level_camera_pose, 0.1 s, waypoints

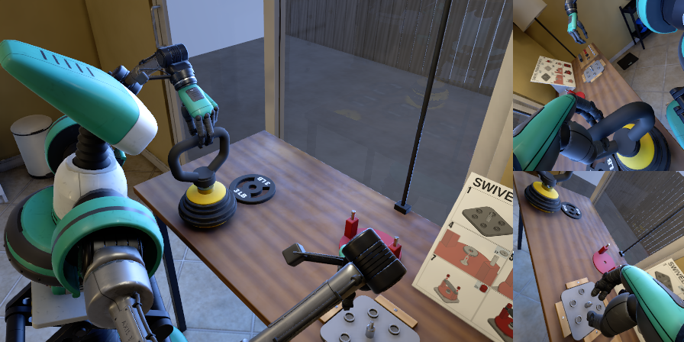R 141 584 473, 0 100 1, 19 -1 98, 24, tips 15 27 124, 23 66 125, 6 67 125, -10 40 66, -21 39 59. L -164 543 946, 1 100 1, -65 0 76, 20, tips 15 -31 124, 25 -66 125, 6 -66 125, -10 -43 56, -22 -42 51. Base. Camera 803, -1 56 83, 100 3 0
R535646368500600501519499598024t500500500i500500500m500500500r500500500l500500500 L459636486501600501435500576020t500500500i500500500m500500500r500500500l500500500 B500500500

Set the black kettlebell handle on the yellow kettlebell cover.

Rt500501500m500499500r500500499 L459637486501600501436500577005t503474489i497513495m499513494r500501500l501501501 B500500499
